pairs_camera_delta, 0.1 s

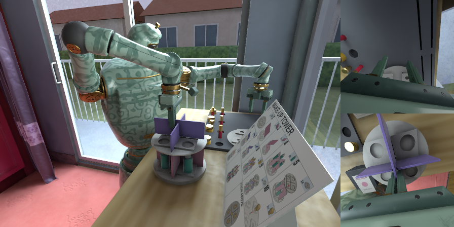R 9 39 672, 4 93 37, -31 36 -88, 4. L 463 -12 962, 4 93 37, 72 23 -66, 52. Base. Camera 469, -4 -93 -37

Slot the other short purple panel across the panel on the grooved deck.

R: position x=+1 y=+2 z=+0 grip=-4 | L: position x=+0 y=+0 z=+0 | base forward=+0 left=+0 turn_left=+0.0
